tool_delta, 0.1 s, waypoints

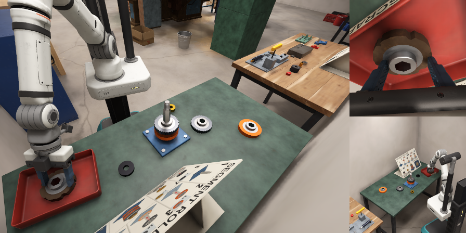R -342 532 215, 0 92 -40, 100 0 0, 66. Camera 569, 4 71 70, 100 -5 0

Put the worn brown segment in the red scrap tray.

R494512472499500498500
